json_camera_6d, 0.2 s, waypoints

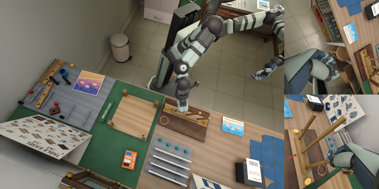R 225 72 781, 6 18 98, 14 97 -19, 0, tips 29 55 86, 17 35 54, 4 34 54, -8 32 49. L 732 -120 873, -93 34 11, -31 -60 -74, 20, tips 12 -23 105, 18 -55 105, 3 -55 105, -10 -56 102. Base. Camera 962, 3 -42 -91
{"right": {"position": [0.225, 0.072, 0.781], "rotation": [0.988, -0.153, -0.034, 0.144, 0.971, -0.192], "gripper": 0.000, "thumb": [0.029, 0.055, 0.086], "index": [0.017, 0.035, 0.054], "middle": [0.004, 0.034, 0.054], "ring": [-0.008, 0.032, 0.049]}, "left": {"position": [0.732, -0.120, 0.873], "rotation": [0.180, 0.723, -0.667, -0.307, -0.603, -0.736], "gripper": 0.020, "thumb": [0.012, -0.023, 0.105], "index": [0.018, -0.055, 0.105], "middle": [0.003, -0.055, 0.105], "ring": [-0.010, -0.056, 0.102]}, "base": [0.000, 0.000, 0.000]}

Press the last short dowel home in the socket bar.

{"right": {"position": [0.225, 0.072, 0.781], "rotation": [0.987, -0.154, -0.035, 0.144, 0.971, -0.192], "gripper": 0.000, "thumb": [0.029, 0.055, 0.085], "index": [0.017, 0.035, 0.054], "middle": [0.004, 0.034, 0.054], "ring": [-0.008, 0.032, 0.049]}, "left": {"position": [0.732, -0.120, 0.873], "rotation": [0.180, 0.723, -0.667, -0.307, -0.603, -0.737], "gripper": 0.019, "thumb": [0.012, -0.023, 0.105], "index": [0.018, -0.056, 0.105], "middle": [0.003, -0.055, 0.105], "ring": [-0.010, -0.056, 0.102]}, "base": [0.000, 0.000, 0.000]}
